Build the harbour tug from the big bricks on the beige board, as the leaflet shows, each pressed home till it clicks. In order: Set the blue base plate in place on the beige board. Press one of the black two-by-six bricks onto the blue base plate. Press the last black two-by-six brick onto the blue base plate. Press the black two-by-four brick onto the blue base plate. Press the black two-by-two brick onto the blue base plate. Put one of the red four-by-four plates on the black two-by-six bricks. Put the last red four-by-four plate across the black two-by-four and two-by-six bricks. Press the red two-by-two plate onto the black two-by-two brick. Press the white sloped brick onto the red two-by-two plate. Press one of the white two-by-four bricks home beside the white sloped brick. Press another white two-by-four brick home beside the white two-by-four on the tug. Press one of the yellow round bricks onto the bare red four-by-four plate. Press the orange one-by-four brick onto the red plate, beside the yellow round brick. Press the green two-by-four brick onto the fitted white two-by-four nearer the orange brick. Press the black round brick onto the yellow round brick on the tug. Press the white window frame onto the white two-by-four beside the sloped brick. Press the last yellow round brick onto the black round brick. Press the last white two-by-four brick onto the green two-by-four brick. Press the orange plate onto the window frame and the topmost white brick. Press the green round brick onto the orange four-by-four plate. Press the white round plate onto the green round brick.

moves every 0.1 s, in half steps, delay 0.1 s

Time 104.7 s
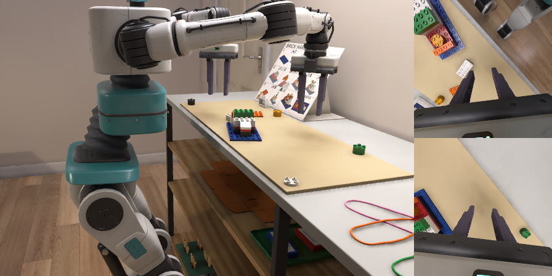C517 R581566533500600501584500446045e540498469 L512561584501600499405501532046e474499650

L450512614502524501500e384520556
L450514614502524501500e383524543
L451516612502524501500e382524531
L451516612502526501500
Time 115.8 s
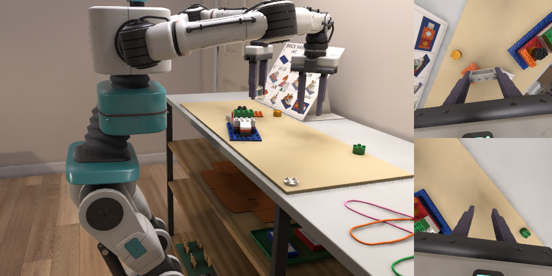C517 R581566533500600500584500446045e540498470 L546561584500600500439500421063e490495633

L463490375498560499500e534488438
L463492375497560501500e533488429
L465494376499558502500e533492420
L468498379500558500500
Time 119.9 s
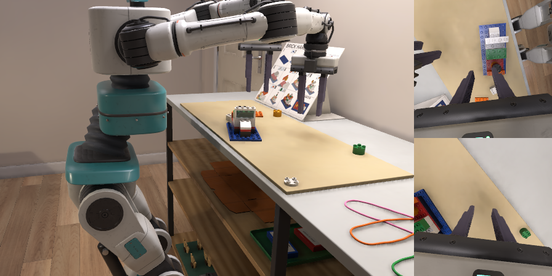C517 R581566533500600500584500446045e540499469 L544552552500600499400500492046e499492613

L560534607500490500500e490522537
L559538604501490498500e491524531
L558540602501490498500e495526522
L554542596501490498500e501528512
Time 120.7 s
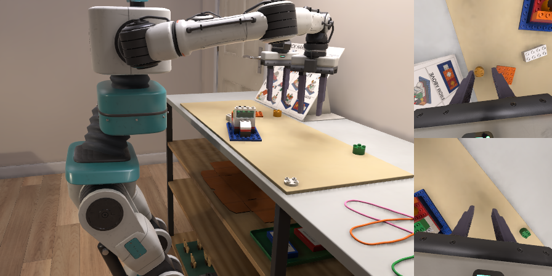C517 R581566533500600500584500446045e540498469 L567568595499600500402499479046e498503622

hold
hold
hold
hold
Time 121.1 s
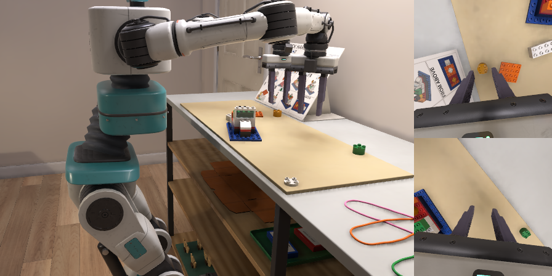C517 R581566533500600500584500446045e540498469 L569570598500600500403500477046e498504622

L503522499500498500500
L503540499
L501540498500498500500
L500526500500498500468
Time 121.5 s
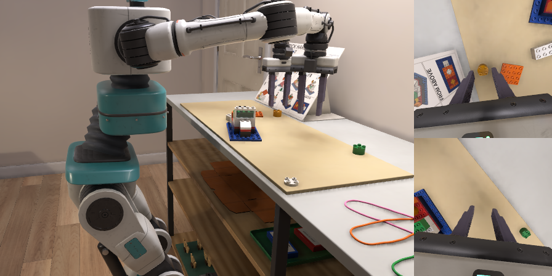C517 R581566533500600500584500446045e540498470 L569575598500600500403500476046e498506622

hold
L500504500
hold
hold
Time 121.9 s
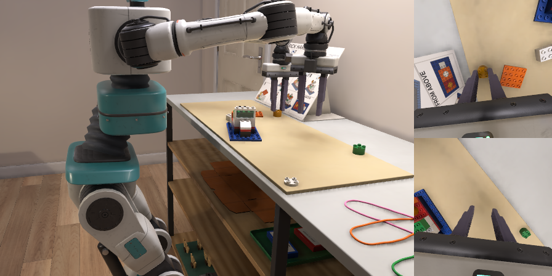C517 R581566533500600500584500446045e540498470 L569578598500600500403500476025e498508622

hold
L499496497
L496476494500502500500
L489452486
L468436464500506500500
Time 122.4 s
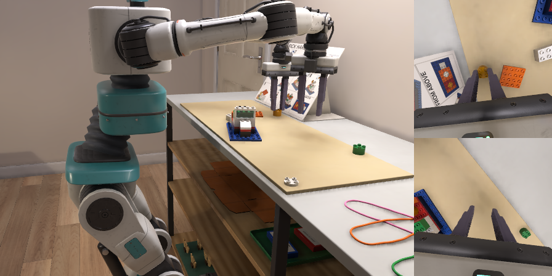C517 R581566533500600500584500446045e540498470 L569576597500600500403500476025e498507622

L449432441500510500500e486458516
L437440424500512500500e489460510
L428452416499512502500e491468505
L425462413499512502500e497474497
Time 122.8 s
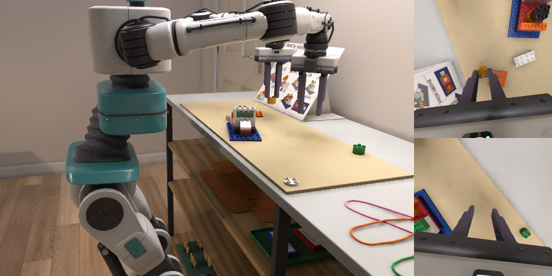C517 R581566533500600500584500446045e540498470 L559562585501600500402501482025e495499626

L424468410499514502500e501476487
L425474408499514502500e507480479
L426480411499514502500e509482474
L437486424499512502500
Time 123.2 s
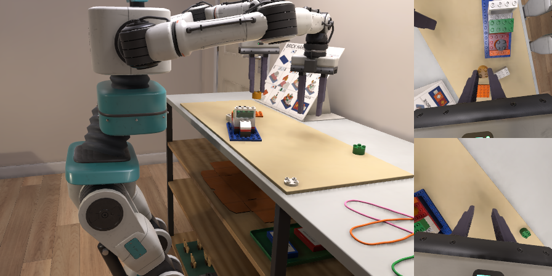C517 R581566533500600500584500446045e540498470 L544555568501600500400501491025e495493624

L452496444499508502500
L470500465498504504500
L485504480499502502500
hold
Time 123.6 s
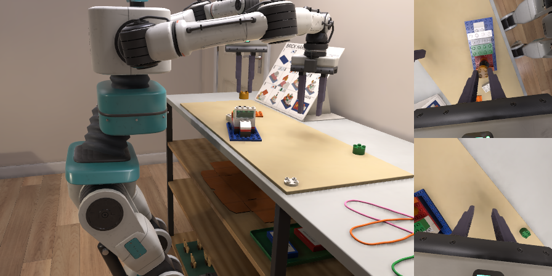C517 R581566533500600500584500446045e540498470 L531553553500600500400500499025e497491619

L499502497
L500500500
hold
L500502500
L500514500
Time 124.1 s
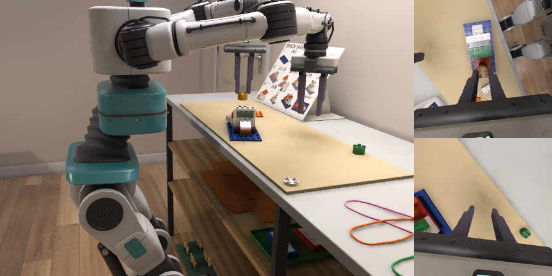C517 R581566533500600500584500446045e540498470 L531553552500600500400500499025e497492619

L500526500500498500500
L500526500
L500518500
L500512500
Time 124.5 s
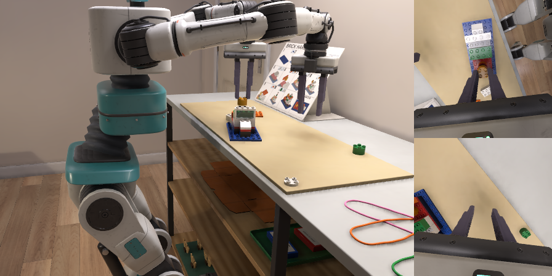C517 R581566533500600500584500446045e540498470 L531558552500600500400500498025e498494619

L500514500
L500520500
L500526500
L500526500
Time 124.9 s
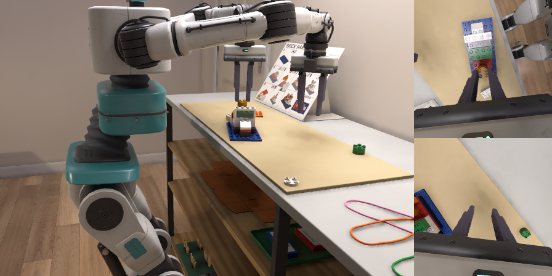C517 R581566533500600500584500446045e540498470 L531560552500600500400500498025e498495619

hold
hold
L498510499
L498502499499500502513e497492501
L498500499e497492501
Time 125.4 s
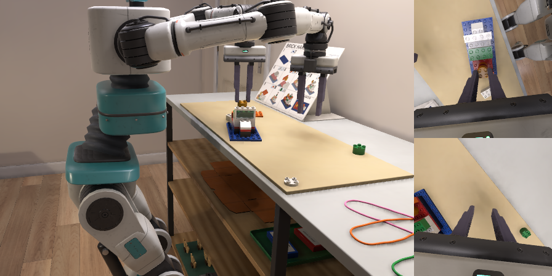C517 R581566533500600500584500446045e540499470 L531560552500600500400500498025e498495619

hold
hold
hold
hold
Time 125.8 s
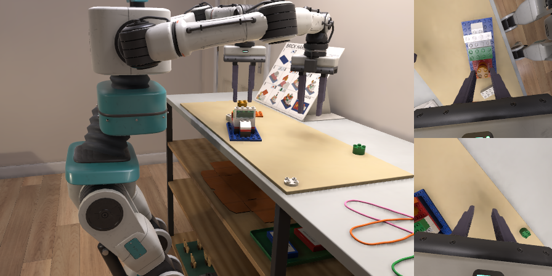C517 R581566533500600500584500446045e540499469 L531560552500600500400500498038e498494619

R499498502 L501496503
R492488508500502500500 L507476514
R479476517500506500500 L516460533500502500540
R457478538498512499500 L530468570
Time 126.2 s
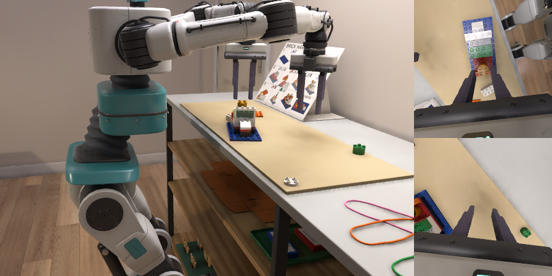C517 R581565533500600500584500446045e540498470 L531558553500600500400500498038e497494620

R438488556500518500500 L544486604500504500500
R427498566499522502500 L550504620500504500500
R425504567499524502500e496488540 L552514621500504500500e469514550
R423508567500524500500 L551522618501506498500e473514543
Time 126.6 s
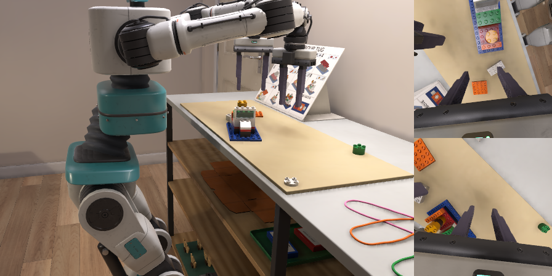C517 R566562546500600500575500434045e540496475 L541555576499600500400499501078e492495630

R423510567500524500500 L552528616501506498500e478522534
R422512568502524501500 L549534613e488524523
R425514567502524501500 L546536605503504499500e491522516
R425516567501522503500 L535532579503504499500e497518507
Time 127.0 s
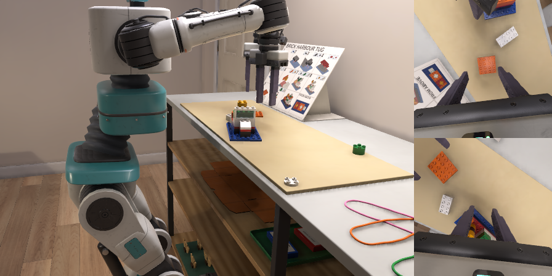C517 R549564561501600500562499421045e538493485 L552561602499600499400499505078e487499638

R425516566501522503500 L523524552e498512504
R430518559500522500500 L511514525
R440518552500518500500 L503504508
R456516540502514501500
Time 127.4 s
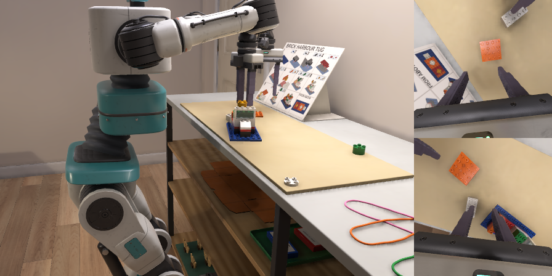C517 R533568575500600499548499412045e534494499 L556566612500600500400500506078e487502639

R471514527502510501500
R486508511
L501500498
hold
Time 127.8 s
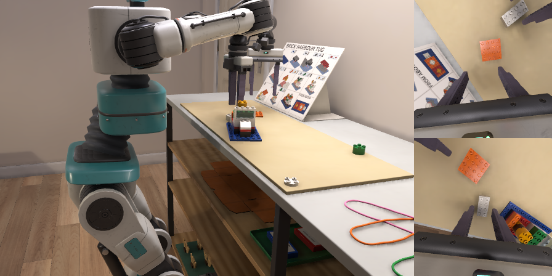C517 R528570580500600500542500409045e532495505 L556566612500600500400500506078e486502639

R500500500
R500504500
R500522500
R500540500
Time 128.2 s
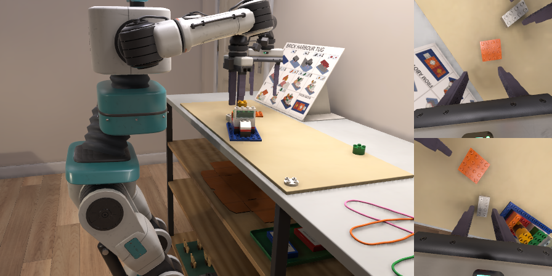C517 R528571580500600500543500410045e532496505 L556566611500600500400500506078e487502639

R500538500
R500524500500500500468
R500512500
hold
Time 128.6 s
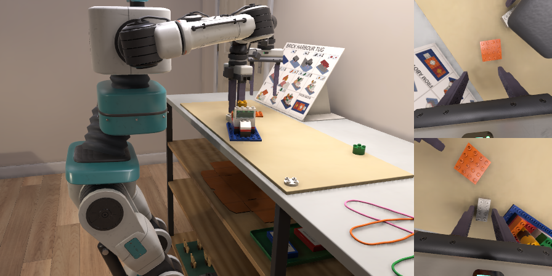C517 R528578580500600500543500409045e533500506 L556566611500600500400500506078e487502639

hold
hold
hold
R500494500 L498498499
R501472498e497478497 L491490490
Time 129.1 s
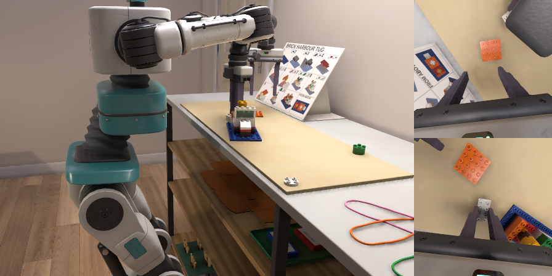C517 R528578580500600500543500409024e533500506 L556566611500600500400500506078e487502639

R501444492500502500500 L484486478
R502416475500508500500 L471502461
R503402453500514500500 L463524451
R504408425500522500500 L467532460
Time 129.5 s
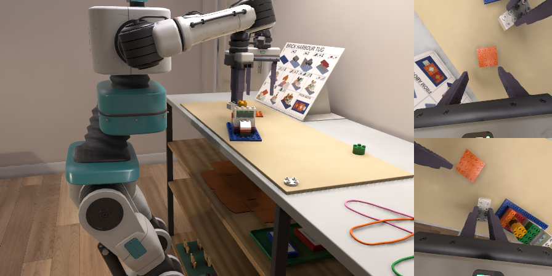C517 R528564576500600500539500408024e533493502 L552566605500600500400500506078e485502640

R507426405497530501500e510450408 L479526473
R507452389497536501500e507460394 L489516486
R507476383497536501500e506478387
R505500398499532502500e504496401
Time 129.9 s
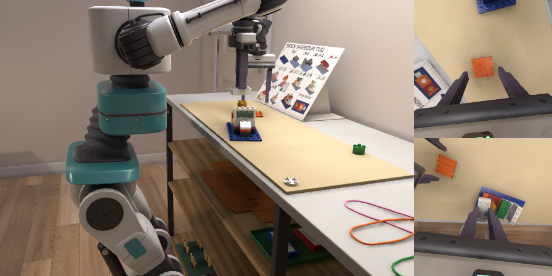C517 R530550554501600501516501401024e535483482 L547570600500600500400500506078e485504641

R506516422499524502500e502508426
R503522453497514501500e501508459
R501520478497506501500
hold
